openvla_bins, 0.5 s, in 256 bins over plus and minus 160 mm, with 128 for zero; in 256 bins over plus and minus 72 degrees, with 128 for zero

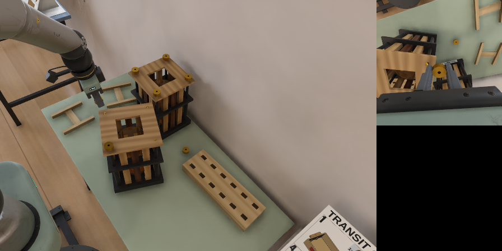R -288 -83 922, 6 57 82, -47 -71 53, 27. Base. Camera 985, 6 -62 -78

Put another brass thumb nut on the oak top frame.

146 137 125 131 108 101 42 128 128 128
